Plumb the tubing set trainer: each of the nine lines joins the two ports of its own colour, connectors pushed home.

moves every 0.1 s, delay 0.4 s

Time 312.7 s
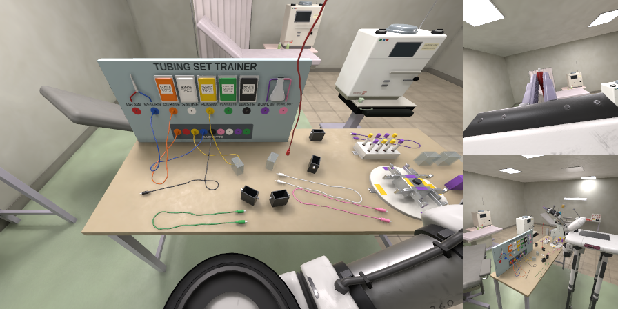C545 R546446365500462593600499500011e577542270 E500545

B500529500
B500533501
B501537501
B501540501
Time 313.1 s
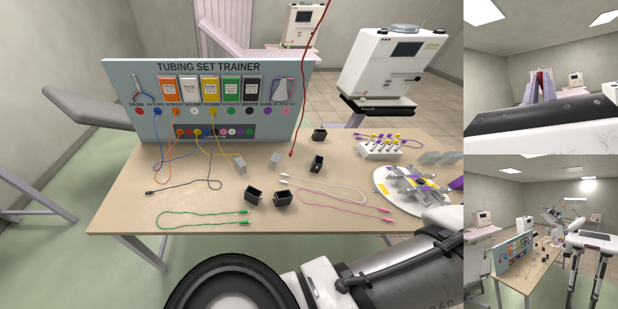C545 R546446365500462593600499500011e578542270 E500545

B501543500
B500544500
B500545500
B500545500
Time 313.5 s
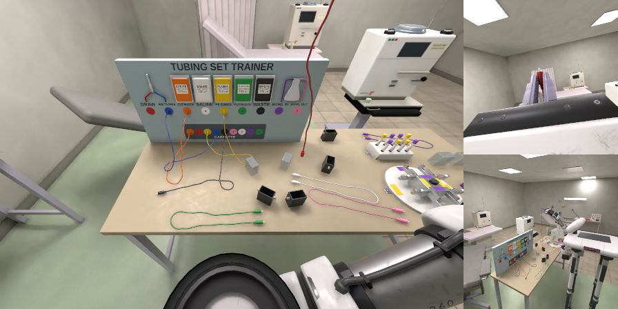C545 R546446365500462593600499500011e577542270 E500545

B501544500
B501541501
B501538501
B500534501
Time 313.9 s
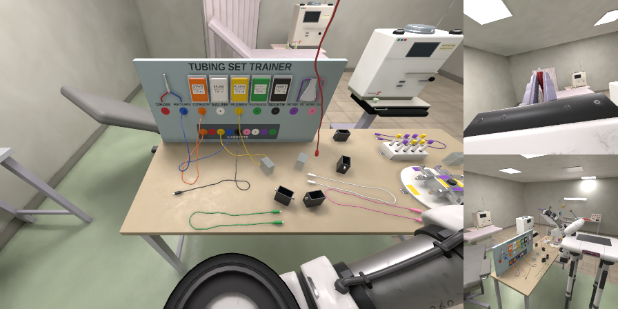C545 R546446365500462593600499500011e580542270 E500545

B500530500
B500525500
B500519500
B500513500
